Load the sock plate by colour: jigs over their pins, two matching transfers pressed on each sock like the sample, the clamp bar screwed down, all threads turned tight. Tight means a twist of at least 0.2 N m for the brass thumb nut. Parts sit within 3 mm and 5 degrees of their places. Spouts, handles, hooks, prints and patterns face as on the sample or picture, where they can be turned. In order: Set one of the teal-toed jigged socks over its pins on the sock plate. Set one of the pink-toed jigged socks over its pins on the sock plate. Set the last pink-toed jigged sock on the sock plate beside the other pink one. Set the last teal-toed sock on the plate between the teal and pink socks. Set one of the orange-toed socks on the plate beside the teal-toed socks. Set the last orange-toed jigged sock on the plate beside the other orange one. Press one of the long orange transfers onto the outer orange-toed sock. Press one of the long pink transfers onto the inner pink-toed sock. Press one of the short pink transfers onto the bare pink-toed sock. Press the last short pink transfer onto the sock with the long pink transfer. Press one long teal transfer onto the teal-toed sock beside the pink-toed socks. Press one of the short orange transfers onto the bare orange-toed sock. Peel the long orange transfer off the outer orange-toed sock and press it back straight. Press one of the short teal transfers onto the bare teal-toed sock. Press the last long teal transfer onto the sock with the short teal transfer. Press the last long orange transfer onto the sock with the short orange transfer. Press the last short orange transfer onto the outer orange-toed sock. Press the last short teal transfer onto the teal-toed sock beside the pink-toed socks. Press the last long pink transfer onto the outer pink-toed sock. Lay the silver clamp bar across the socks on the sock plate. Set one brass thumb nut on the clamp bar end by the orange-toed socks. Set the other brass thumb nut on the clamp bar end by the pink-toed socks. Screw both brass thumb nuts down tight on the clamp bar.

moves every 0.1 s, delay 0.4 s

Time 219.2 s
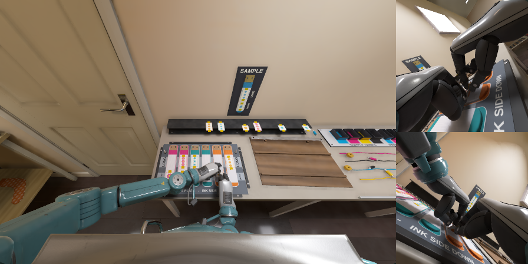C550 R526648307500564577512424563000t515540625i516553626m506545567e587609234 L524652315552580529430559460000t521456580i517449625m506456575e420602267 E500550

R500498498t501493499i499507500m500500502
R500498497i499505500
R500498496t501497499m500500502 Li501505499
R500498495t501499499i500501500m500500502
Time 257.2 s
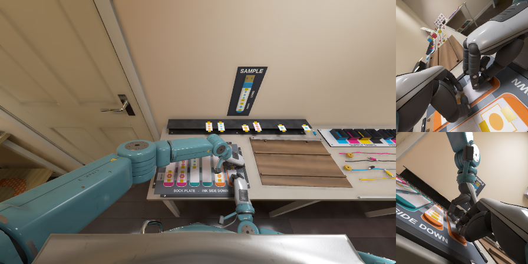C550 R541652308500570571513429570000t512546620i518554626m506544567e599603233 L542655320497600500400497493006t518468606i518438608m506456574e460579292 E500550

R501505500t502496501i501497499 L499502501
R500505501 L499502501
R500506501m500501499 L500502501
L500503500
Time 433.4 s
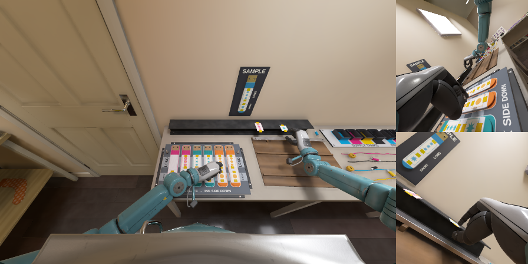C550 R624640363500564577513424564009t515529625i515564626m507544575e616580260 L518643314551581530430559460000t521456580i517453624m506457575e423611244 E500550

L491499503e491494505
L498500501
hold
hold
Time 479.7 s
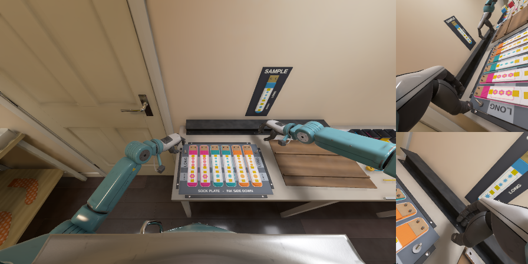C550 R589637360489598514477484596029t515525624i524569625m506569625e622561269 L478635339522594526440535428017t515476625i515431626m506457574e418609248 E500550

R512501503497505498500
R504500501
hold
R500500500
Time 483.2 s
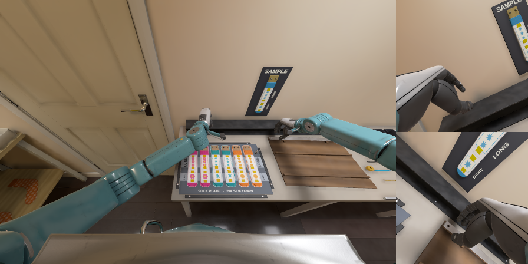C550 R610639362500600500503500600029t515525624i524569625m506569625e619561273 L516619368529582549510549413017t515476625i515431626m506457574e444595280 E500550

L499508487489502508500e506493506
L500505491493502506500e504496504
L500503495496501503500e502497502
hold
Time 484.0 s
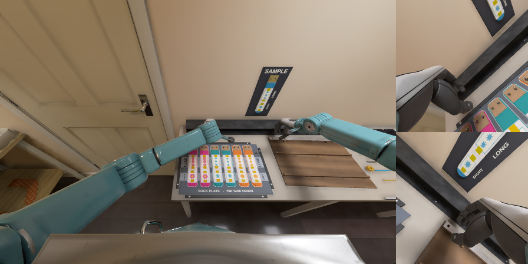C550 R610639363500600500503500600029t515525624i524569625m506569625e619561273 L515631355501599514497514401017t515476625i515431626m506457574e450588287 E500550

L499518517e507488509
L500517518e509488508
L500511512e507491506
Le502494504
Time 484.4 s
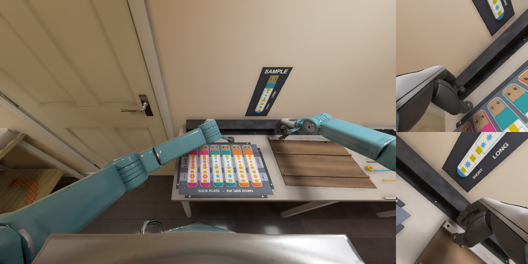C550 R610639363500600500503500600029t515525624i524569625m506569625e619561273 L515632356501599514497514401017t515476625i515431626m506457574e450588288 E500550

L500500501
hold
hold
hold
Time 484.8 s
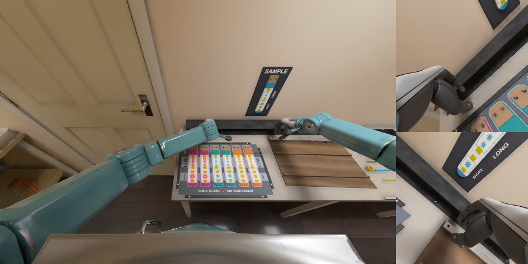C550 R610639362500600500503500600029t515525624i524569625m506569625e619561273 L515639363500599514497514401017t515476625i515431626m506457574e453582291 E500550

B500497500
B500490500
B500480500
B500470500
B500461500
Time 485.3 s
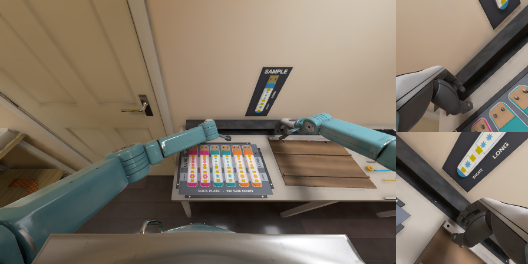C550 R610640363500600500503500600029t515525624i524569625m506569625e619561273 L515639363501599514497514401017t515476625i515431626m506457574e453582291 E500550

B500452500
B500445500
B500440500
B500437500
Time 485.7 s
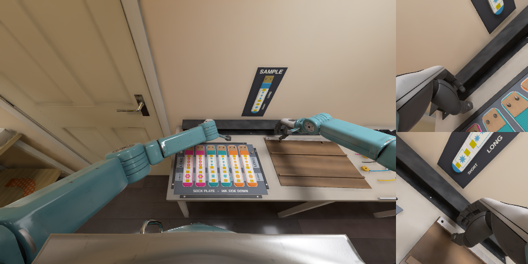C550 R611639363500600500503500600029t515525624i524569625m506569625e619561273 L515639363501599514497514401017t515476625i515431626m506457574e454582291 E500550

B499434500
B499433500
B500435500
B500438500
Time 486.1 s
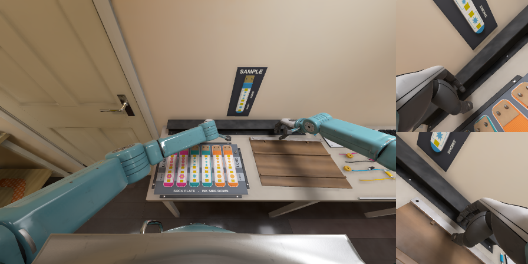C550 R610639363500600500503500600029t515525624i524569625m506569625e619561273 L515639363501599514497514401017t515476625i515431626m506457574e453582291 E500550

B500442500
B500448500
B500455500
B500463500
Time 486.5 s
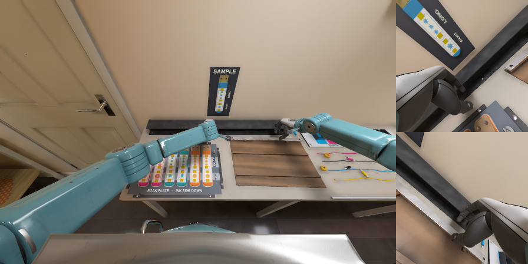C550 R610640363500600500503500600029t515525624i524569625m506569625e618561273 L515639363501599514497514401017t515476625i515431626m506457574e453582292 E500550

B500473500
B500483500
B500493500
hold
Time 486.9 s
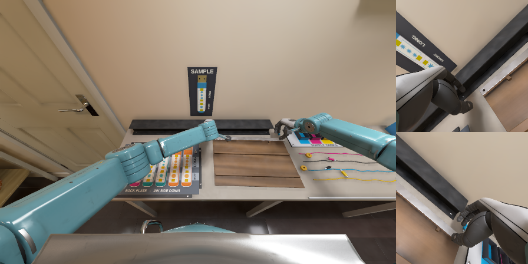C550 R610640363500600500503500600029t515525624i524569625m506569625e618561273 L515639363500599514497514401017t515476625i515431626m506457574e453582291 E500550

hold
R499505500 L499505501 B500499500
R499511500 L500510502499500500500e504497501
R499517500 L500516503498500500500e508495502
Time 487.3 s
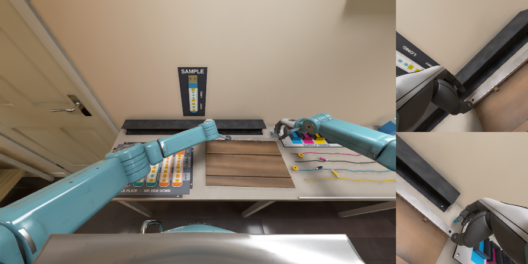C550 R610640363500600500503500600029t515525624i524569625m506569625e618561273 L515639363500599514497514401017t515476625i515431626m506457574e453582291 E500550

R498519500 L499519504498500500500e511494502
R498518500 L498519503e511496500
R499515500 L500515502e510498499
R500511500 L501511501e507499499
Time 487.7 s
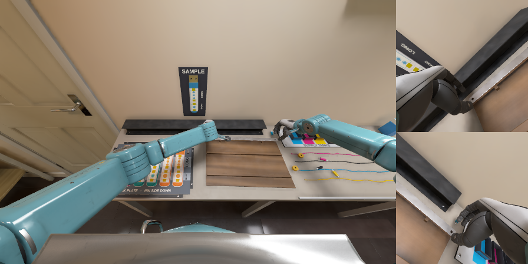C550 R610643363500600500503500600029t515525624i524569625m506569625e617563274 L514642364501599513497513401017t515476625i515431626m506457574e455581292 E500550

R500507500 L500507500e505500499
Le502501499
hold
hold
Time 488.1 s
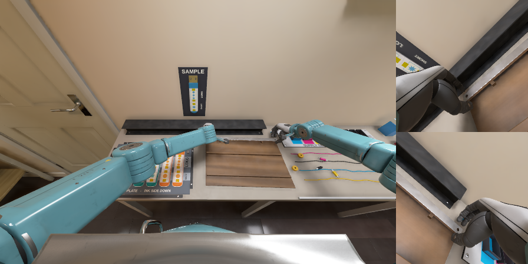C550 R609649363500600500503500600029t515525624i524569625m506569625e615566275 L514649365501599511497511401017t515476625i515431626m506457574e458580291 E500550

Rt500503500i500499500m500498500 Lt500495500i500504500
Rt500505500i500493500m500495500 Lt500493500i500506500
Rt500505500i500490500 L500500500i500506500
Rt500505500i500496500m500495500 Lt500494500i500507500
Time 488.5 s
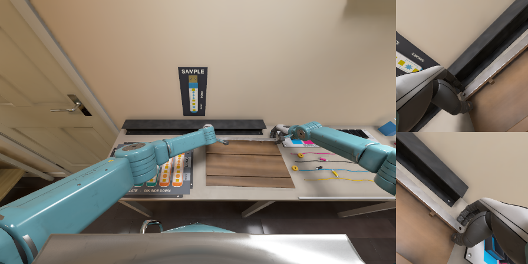C550 R609651363500600500503500600029t515525624i524569625m506569625e614567276 L514651365501599512497512401017t515476625i515431626m506457574e460580291 E500550

Rt500504500i500501500m500495500 Lt500497499i500504499
Rt500500499i499500500m500498500 Lt501493498i501507498m500500498
Rt500503499i500497500m500499499 Lt501489496i502510496m500500497
Rt501507498i499494499m500498498
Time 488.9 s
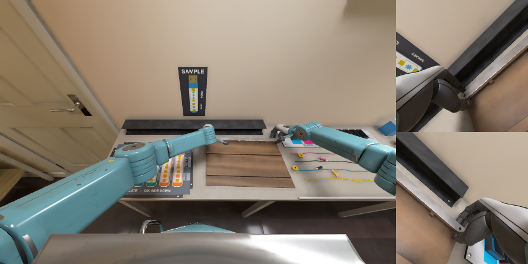C550 R609651363500600500503500600019t515529624i524562625m506565625e614567276 L514651365501599512497512401008t515470625i515436626m506457574e460580291 E500550

Rt501511497i500494498m500497498 Lt500488497i501511497m500500497
Lm500500497
Rm500496499 Lm500500497
hold
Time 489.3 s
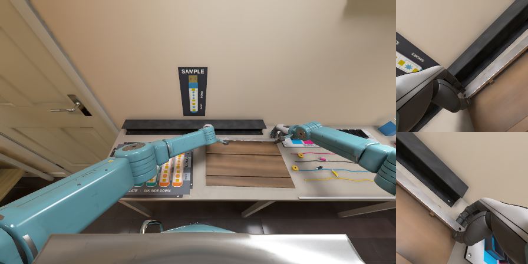C550 R609651363500600500503500600017t515530624i524562625m506562625e614567276 L514651365501599511497512401006t515468624i516438625m506457572e460580291 E500550

Lt501489497m500500497
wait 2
Lm500500497
R499499500 L499500500
hold
L499500500m500499498
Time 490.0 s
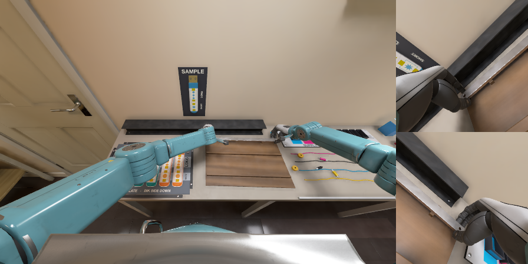C550 R609651363500600500503500600016t515531624i524562625m507562625e614567276 L514651365501599512497512401006t515468625i515438626m506456567e460580291 E500550

hold
hold
R500498499 L500498499
R499495499 L499495499
R497491498 L496492497
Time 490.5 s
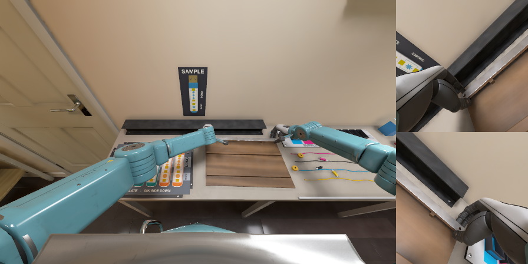C550 R609651363500600500503500600016t516531624i524562625m507562625e614567276 L514651365501599512497512401006t515468625i515438626m506455563e459580291 E500550

R492489496 L492489496
R485488493 L485488494e472499507
R479488492 L479487493e465498507
R471489491 L471489491e459500505
R464492491500500500500 L464492490e455501501
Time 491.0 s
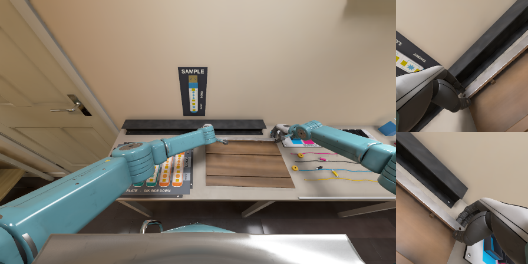C550 R609649362500600500503500600016t515531624i524562625m507562625e615566275 L513649364501599512497512401006t515468625i515438626m506455563e457581292 E500550

R457494491 L457495491e453501497
R453496492 L453497492e453499494
R451499493 L451499492e453498491
R450500494 L450500493e454496489
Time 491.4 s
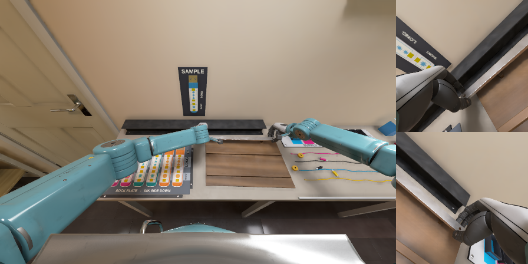C550 R600644359500600500503500600016t516531624i524562625m507562625e618564272 L505644361501599512497512401006t515468625i515438626m506455563e442581294 E500550

R448500494 L449500493500499500500e456495487
R448500494500499500500 L448500493e457493485
R448500493 L448500493e459491483
R449500493 L449500493e462489481
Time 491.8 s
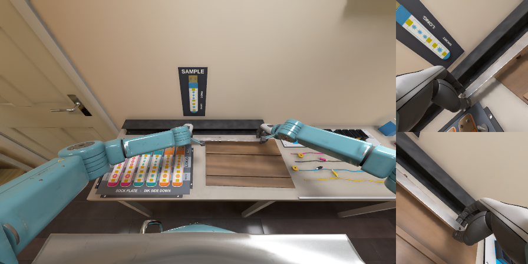C550 R578642355500600500503500600016t515531624i524562625m507562625e615568275 L483642357501599512497512401006t515468625i515438626m506455563e417580290 E500550

R449500493 L449500493e464488480
R448500493 L448500493e466487479
R448500494 L448500493e468486478
R448499494t501509498i498494499 L448499493500499500500e471485478
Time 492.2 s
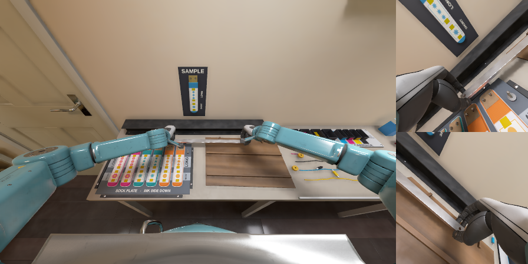C550 R557642353500600500502500600016t515531624i524562625m507562625e606573280 L461642354501599512498512401006t515468625i515438626m506455563e400576283 E500550

R449500493 L449500492e474485478
R449500493500499500500 L449500492e476484478
R449500494 L448500493
R448499494 L448500493
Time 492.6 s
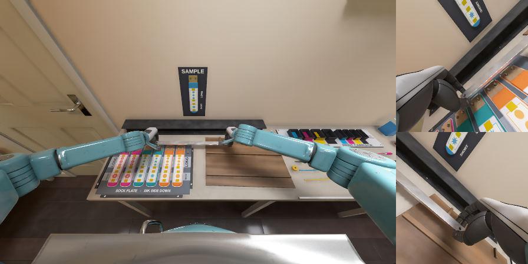C550 R537642350500600500502500600016t515531624i524562625m507562625e596577285 L442642351501599512498512401006t515468625i515438626m506455563e389572276 E500550

R449500494 L448500493
R450500494e456502506 L449500493
R454500494e459500504 L454500494
R460500495e463499501 L460501495500499500500
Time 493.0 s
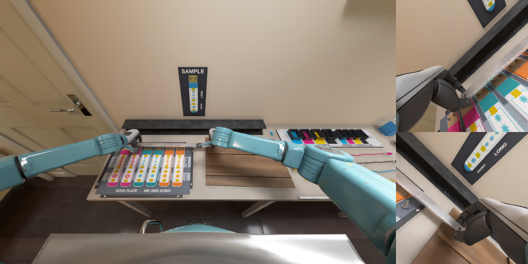C550 R513642347500600500501500600016t515531624i523561626m507562625e576582291 L418642348501599512498512401006t515468625i515438626m506455563e377564264 E500550

R470503496 L470502496
R480503497 L479503497
R490503499 L489502498
R497502500 L497501499
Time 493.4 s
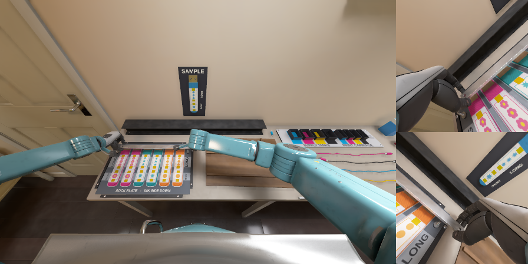C550 R493642345500600500501500600016t515531624i523561626m507562625e558583292 L398642345501599512498512401006t515468625i515438626m506455563e372559258 E500550

L500501500
hold
hold
hold
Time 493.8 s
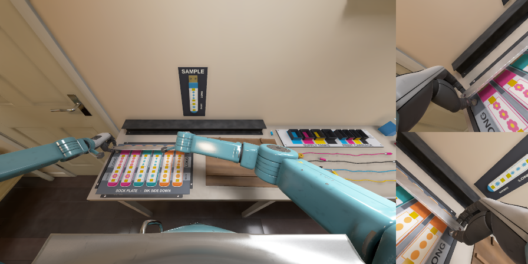C550 R485644344500600500501500600016t515531624i523561626m507562625e552583292 L390644344501599512499512401006t515468625i515438626m506455563e372558257 E500550

L500501500
R500500500 L500502499
R500502501 L500503499
R500504501500499500500 L500504499
R501505500 L500505500
R501505500 L500505500
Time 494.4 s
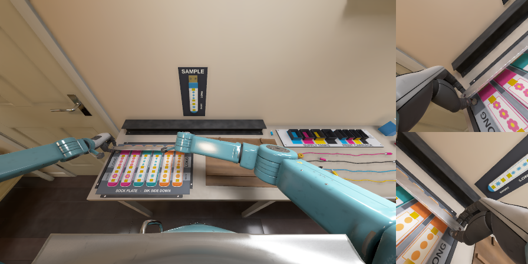C550 R485644344500600500501500600016t515531624i523561626m507562625e552583291 L390644344501599512499512401006t515468625i515438626m506455563e372558257 E500550

R500505500 L500505500
R500505500 L500506500
R500506500 L500506500
R500506500 L500505500
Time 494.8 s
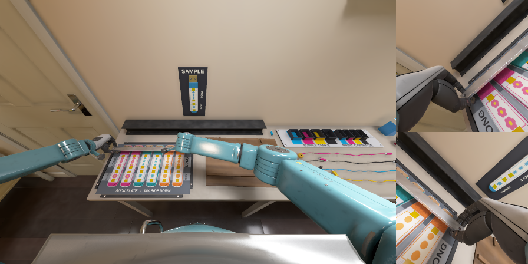C550 R485645344500600500500500600016t515531624i523561626m507562625e552584291 L390646344501599512499512401006t515468625i515438626m506455563e372559257 E500550

R500506499 L500505500
R500505499 L500505499
R500505500 L500505499
R500505500 L500504500
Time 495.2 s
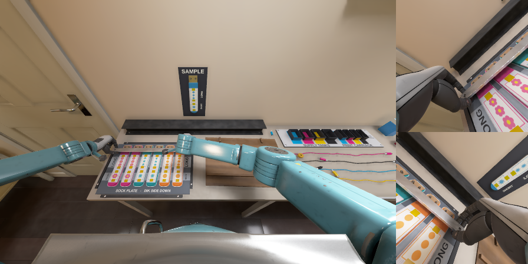C550 R485648344500600500500500600016t515531624i523561626m507562625e552584290 L390648344501599512499512401006t515468625i515438626m506455563e373561258 E500550

R500505500 L500504501
R500503500 L500503500
hold
hold
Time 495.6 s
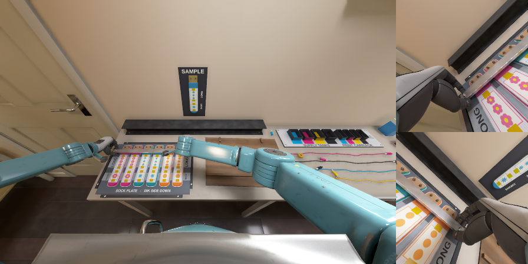C550 R485650344500600500500500600016t515531624i523561626m507562625e551585290 L390651344501599512499512401006t515468625i515438626m506455563e374563258 E500550

hold
Rt501506498i500496498m500498499 L500501500t500493498i501508498
Rt500502500i500499500m500499500 Lt500498499i500502499
Rt500499500i500501500m500501500 Lt500501500i500499500
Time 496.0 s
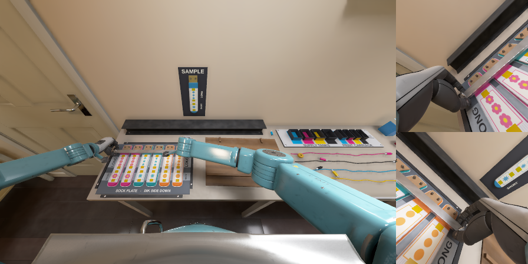C550 R485651344500600500500500600016t515531624i523562625m507562625e550586289 L390652344501599512499512401007t515468624i515437626m506455563e374563258 E500550

Rt500499500i500501500m500502500 Lt500502500i500499500
R500500500t500498500i500502500m500502500 Lt500503500i500499500
Rt500498500i500503500m500503500 Lt500504500i500498499
Rt500494500i500507500m500506500 Lt500508500i500495499m500500502
Rt500493500i500509500m500508500 Lt500513500i500491499m500501505
Rt500494500 Lt500514500i500493500m500500506
Lt500512500m500500506
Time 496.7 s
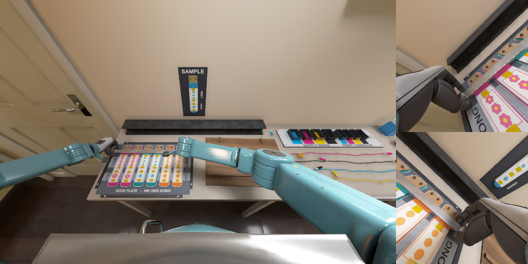C550 R485651344500600500500500600020t515529624i524564626m507564625e550586289 L390652344501599512499512401009t515469624i515435626m506455563e374563259 E500550

Lt500509501m500500506
Lm500501505
hold
L499501499i500501500
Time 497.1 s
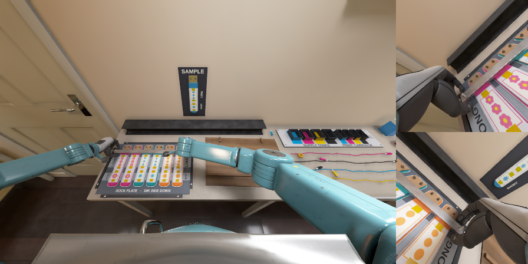C550 R485651344500600500500500600035t515522624i524572626m507572625e550586289 L390652344501599512499512401022t515479624i515427625m506456568e374563259 E500550

R500498500 L499500500499500500500t500503500
R500494500 L500496500497499500500t500502500
R500490500 L500491501496499500500t500500501
R500486500 L500485502495500500500t500496500
R500484501 L500483501494500501500t500495500
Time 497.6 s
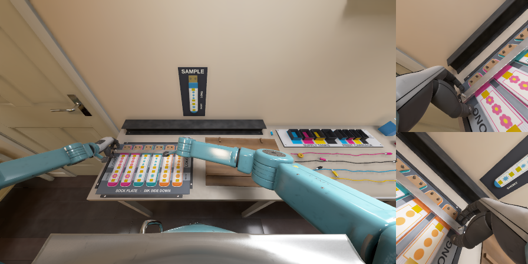C550 R485651344500600500500500600036t515521624i524573626m507572625e550586289 L390651344501599512499512401026t515483624i515427625m506457574e374563259 E500550

R500486501e504493506 L500485501494500501500e498484507
R500491500 L500490500495500500500
R500496500
hold
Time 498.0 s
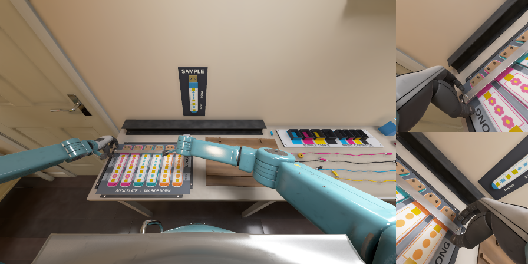C550 R485647344500600500500500600036t515521624i524573626m507572625e552584291 L390647344500600505500505400026t515482625i515427625m506457574e373557261 E500550

L500500500
hold
hold
Lt500501500i500498501m500500502
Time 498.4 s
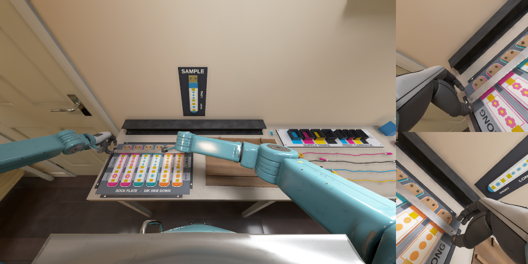C550 R485643344500600500500500600036t515521624i524573626m507572625e553583292 L390643344500600500500500400023t515480625i515427625m506457574e373554262 E500550

Lt500508502i501490502m499498514
Lt500520501i504479501m498488534
Lt500528499i506476500m497454547
Lt500524497i506480498m500442537
Lt500515497i505487497m502457517
Lm503475501
Lm501489499
